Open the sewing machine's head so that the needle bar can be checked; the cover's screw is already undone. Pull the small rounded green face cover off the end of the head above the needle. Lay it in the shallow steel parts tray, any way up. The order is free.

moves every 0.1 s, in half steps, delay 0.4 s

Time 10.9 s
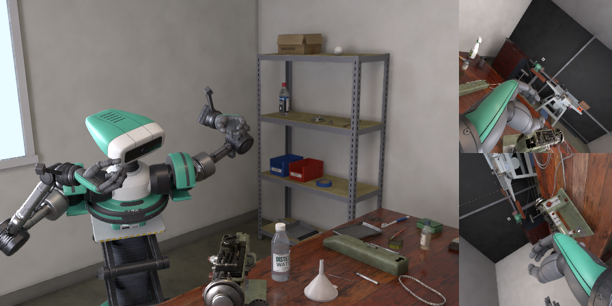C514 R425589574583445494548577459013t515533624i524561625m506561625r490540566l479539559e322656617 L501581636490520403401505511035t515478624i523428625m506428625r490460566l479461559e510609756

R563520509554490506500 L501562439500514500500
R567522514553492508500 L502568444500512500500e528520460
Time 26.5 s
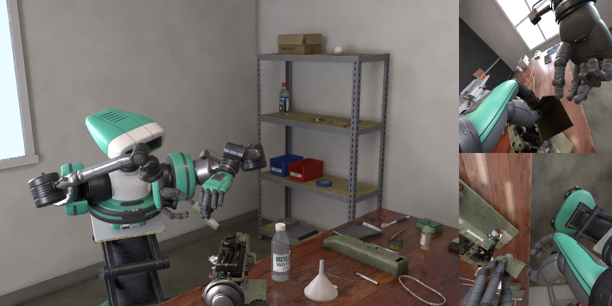C514 R461630608589543513456589509030t515524624i524569625m506569625r490540566l478539560e353616613 L482635597483597485543521588000t515462624i523449625m506449624r490457556l478458551e521617702

R444486508 L579498568503484492500
R461492504 L581500566501482492500
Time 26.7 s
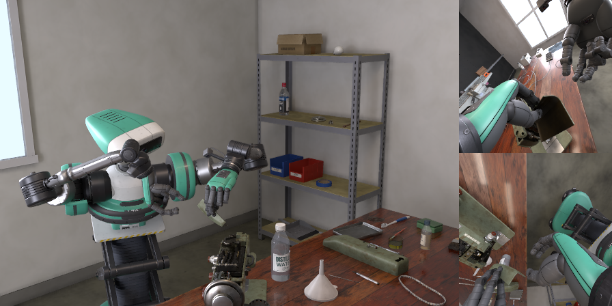C514 R453627609590543513456589509030t515524624i524569625m506569625r490540566l478539560e345615613 L488634602486598484540521589000t515462624i523449625m507449623r490457556l478458551e523618709

R475494502 L581504565501482490500
L581506565503482490500
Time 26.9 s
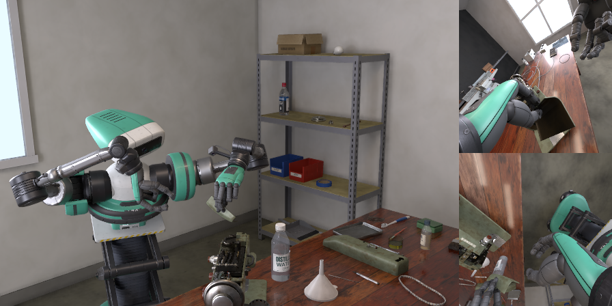C514 R445625610590543513456590509030t515524624i524569625m506569625r490540566l478539560e339615614 L496634609490598483535520592000t515462624i523449625m507449623r490457556l478458551e524620716

R498498502 L581508565503482492500
L584508563501484492500
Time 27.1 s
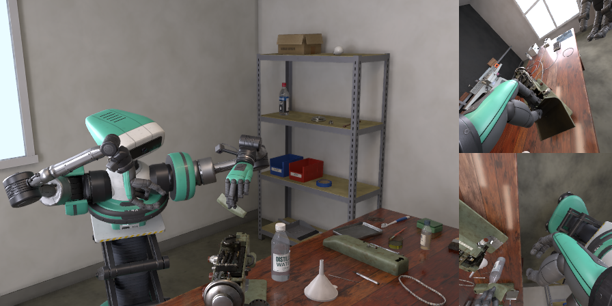C514 R441624610590543513456589509030t515524624i524569625m506569625r490540566l478539560e335616614 L505634616494598482529519594000t515462624i523449625m507449623r490457556l478458551e525624724

L584510563503484490500
L582512563503482490500
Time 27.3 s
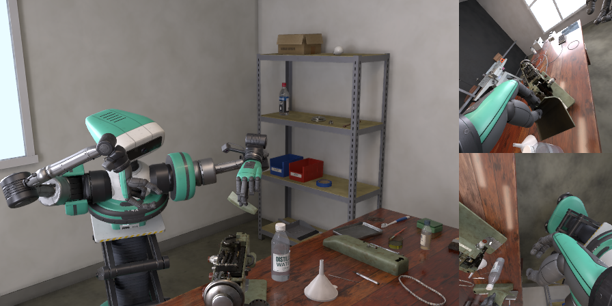C514 R439624610589543513456589509030t515524624i524569625m506569625r490540566l478539560e334616614 L514635623498599483523517596000t515462624i523449625m507449623r490457556l478458551e525627730

L582512561503482492500
L582514561503482492500
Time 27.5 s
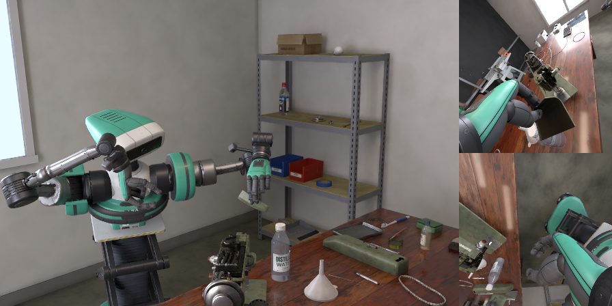C514 R439624610589543513456589509030t515524624i524569625m506569625r490540566l478539560e334616614 L523636630502599483518516597000t515462624i523449625m507449623r490457556l478458551e525631735

L582514561505482493500
L582516559505484493500e492520527
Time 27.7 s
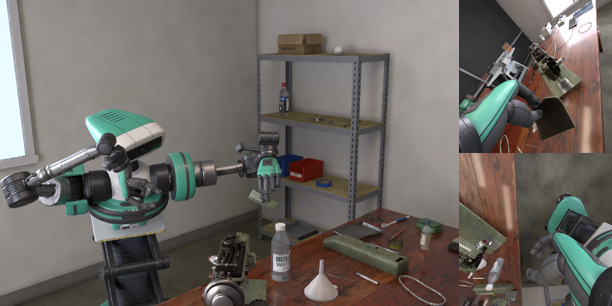C514 R439624610589543513456589509030t515524624i524569625m506569625r490540566l478539560e334616614 L532637637506599484512515598000t515462624i523449625m507449623r490457556l478458551e524635739

L582516559503484490500e492512527
L582520559503482490500
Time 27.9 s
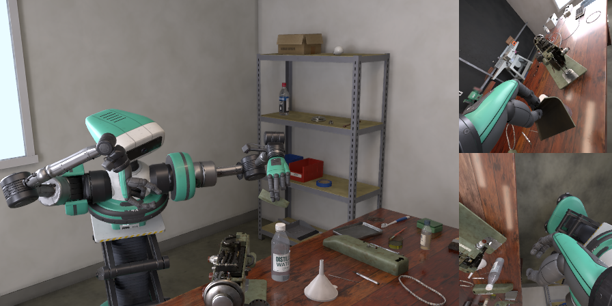C514 R439624610589543513456589509030t515524624i524569625m506569625r490540566l478539560e334616614 L541639643510598486506514599000t515462624i523449625m507449623r490457556l478458551e523639743

L582520559505482493500t502482494m498507497
L583520557505482493500
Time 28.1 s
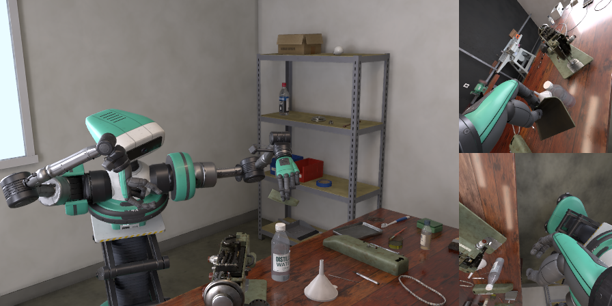C514 R439624610589543513456589509030t515524624i524569625m506569625r490540566l478539560e334616614 L550641650513598488500512599000t515462624i523449625m507449623r490457556l478458551e522641745

L581524556505482493500
L581526556505482493500
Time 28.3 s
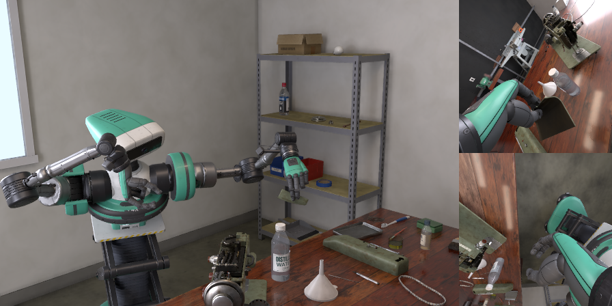C514 R439624610589543513456589509030t515524624i524569625m506569625r490540566l478539560e334616614 L559643656517598490494511599000t515462624i523449625m507449623r490457556l478458551e521643748

L581528556505482493500
L581530554505482493500
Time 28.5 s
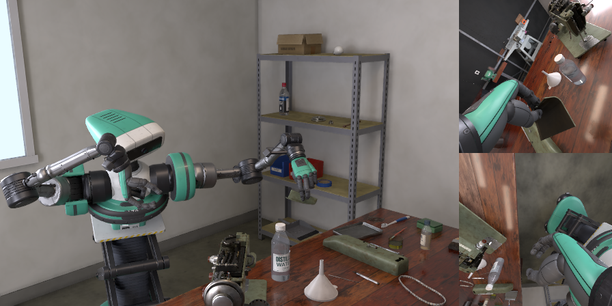C514 R439624610589543513456589509030t515524624i524569625m506569625r490540566l478539560e334616614 L569645663520598493487510599000t515462624i523449625m505449623r490457556l478458551e520644750

L581530554505482493500
L581534554505484493500
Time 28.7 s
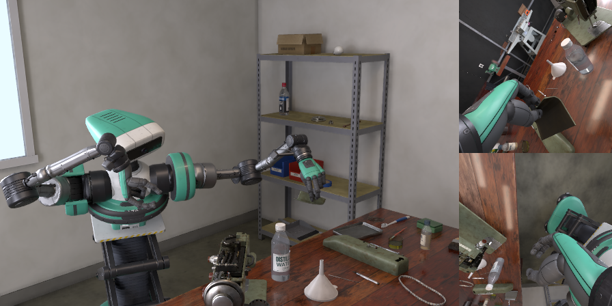C514 R439624610589543513456589509030t515524624i524569625m506569625r490540566l478539560e334616614 L578648669523597496481508598000t515462624i523449625m505449623r490457556l478458551e519645751

L579536552505484493500e502492500
L579540552507482493500
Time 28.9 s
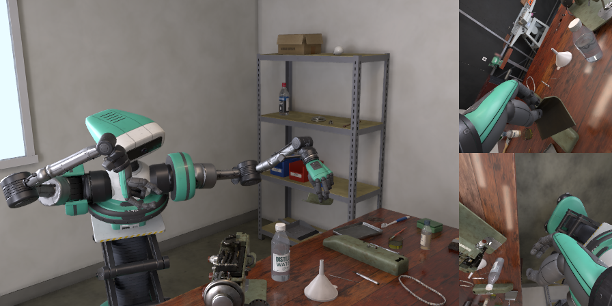C514 R439624610589543513456589509030t515524624i524569625m506569625r490540566l478539560e334616614 L586652675525597500475507597000t515462624i523449625m505449623r490457556l478458551e519646751

L578542550507482493500
L576546548505482493500
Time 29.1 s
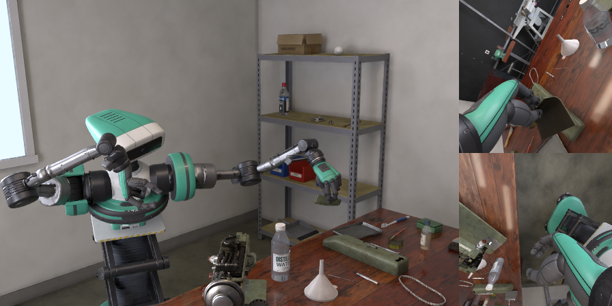C514 R439624610589543513456589509030t515524624i524569625m506569625r490540566l478539560e334616614 L595655681528596503469506595000t515462624i523449625m505449623r490457556l478458551e519646751

L574552545505482493500
L569558542507482495500
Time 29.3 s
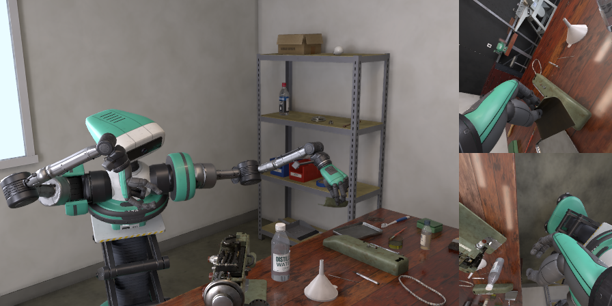C514 R439624610589543513456589509030t515524624i524569625m506569625r490540566l478539560e334616614 L604660687529595507463504593000t515462624i523449625m505449623r490457556l478458551e520645751

R498500500 L561562537507484495500
L548558529505486495500
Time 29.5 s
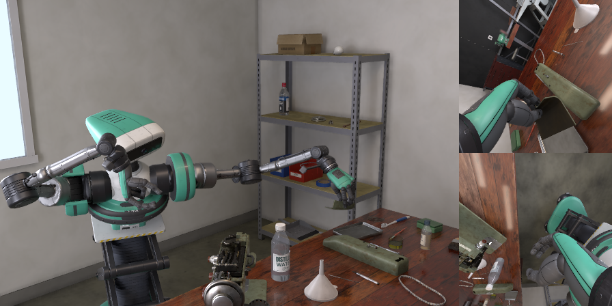C514 R439624610589543513456589509030t515524624i524569625m506569625r490540566l478539560e334616614 L613665693531594511457503590000t515462624i523449625m505449623r490457556l478458551e520644749

L535552521505488495500
L521538511503492496500
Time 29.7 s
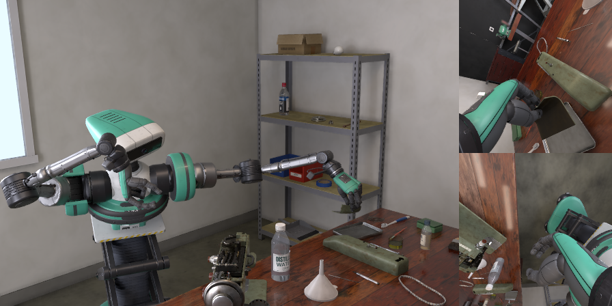C514 R439623610589543513456589509030t515524624i524569625m506569625r490540566l478539560e334616614 L620672698531594516451501587000t515462624i523449625m505449623r490457556l478458551e521643747

L511522506502496498500
L504510501500498498500
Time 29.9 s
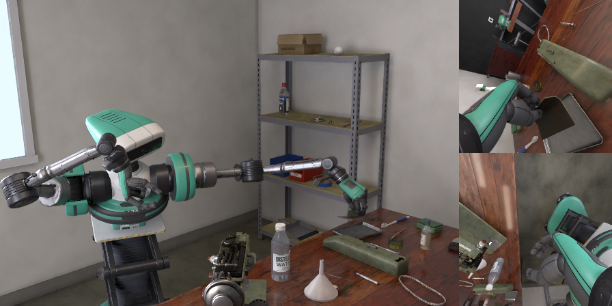C514 R439624610589543513456589509030t515524624i524569625m506569625r490540566l478539560e334616614 L626678702532593520447500585000t515462624i523449625m505449623r490457556l478458551e522642744

L500502500
hold
